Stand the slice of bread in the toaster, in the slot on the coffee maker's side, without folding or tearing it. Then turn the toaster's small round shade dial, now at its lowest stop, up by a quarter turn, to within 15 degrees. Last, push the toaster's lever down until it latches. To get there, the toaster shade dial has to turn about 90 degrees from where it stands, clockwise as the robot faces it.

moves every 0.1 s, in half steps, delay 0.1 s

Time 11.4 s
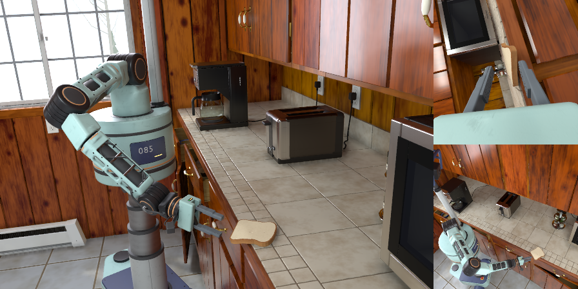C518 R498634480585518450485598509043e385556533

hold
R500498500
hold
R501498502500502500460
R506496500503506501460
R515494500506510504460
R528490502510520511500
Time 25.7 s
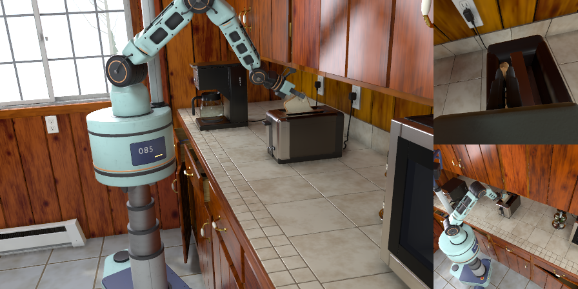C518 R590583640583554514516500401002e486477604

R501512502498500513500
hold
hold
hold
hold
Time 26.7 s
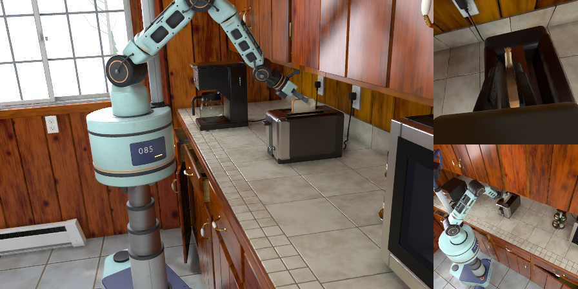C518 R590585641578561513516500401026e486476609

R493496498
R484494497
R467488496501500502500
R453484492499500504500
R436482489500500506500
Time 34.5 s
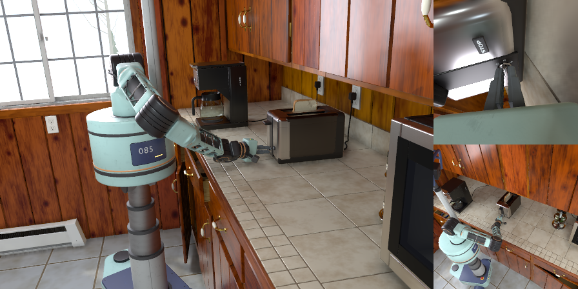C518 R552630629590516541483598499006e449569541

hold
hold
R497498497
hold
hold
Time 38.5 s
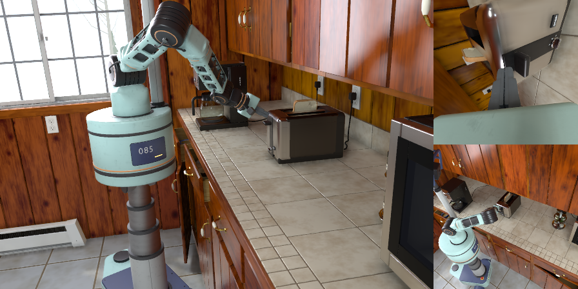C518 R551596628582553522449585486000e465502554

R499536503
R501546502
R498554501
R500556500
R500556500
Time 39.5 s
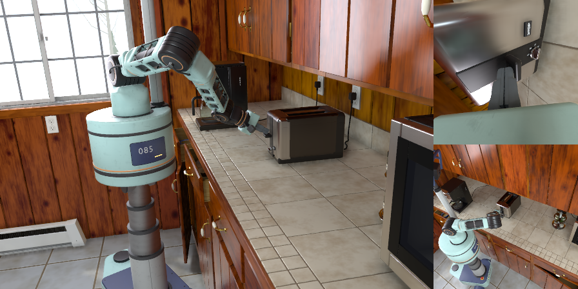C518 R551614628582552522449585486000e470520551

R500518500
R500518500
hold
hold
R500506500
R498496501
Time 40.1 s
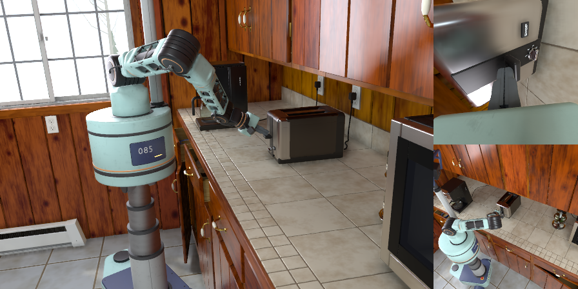C518 R551614628583552522450586486000e470521550

R488478495
R475460487
R450448474
R431450461500498500540
R420460452500498500540
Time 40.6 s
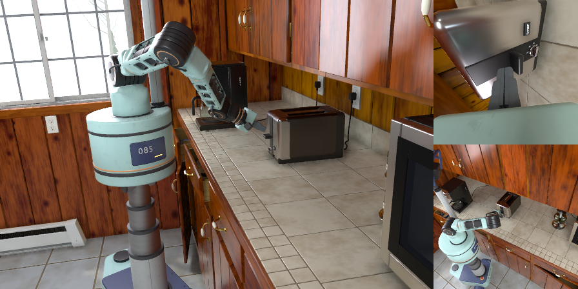C518 R545608625582553522449585486000e462512548

R416470447503496501540
R430480453503496501540
R448488464503496501540
R470494480500498500540
R487498492500500500540
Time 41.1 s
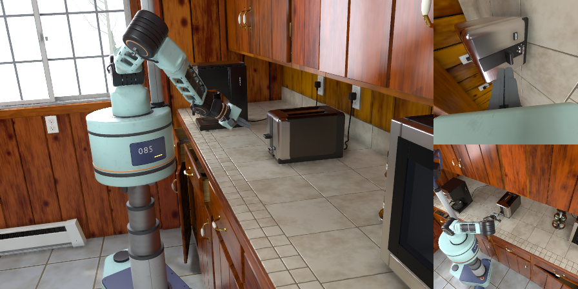C518 R530602615581553525449585486007e445506541

R496500499500500500540
R500500500500500500529
hold
hold
hold
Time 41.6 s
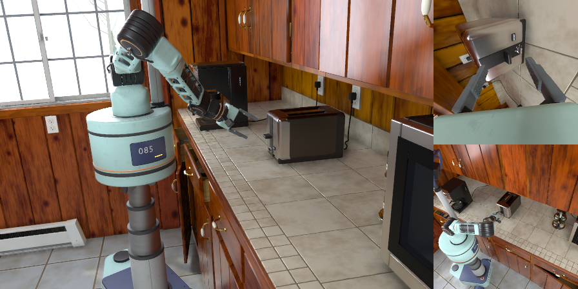C518 R529602615581553525449585486070e444506540

hold
hold
hold
R500498500
hold
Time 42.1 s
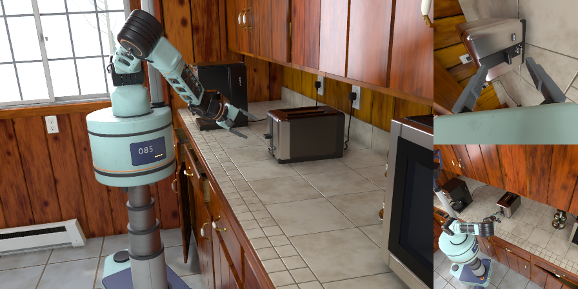C518 R529602615581553525449585486070e444506540

hold
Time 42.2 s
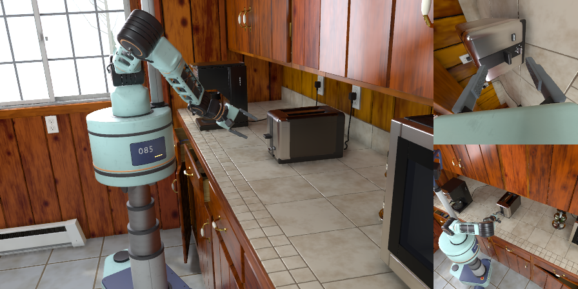C518 R529602615581553525449585486070e444506540

R500500500
done
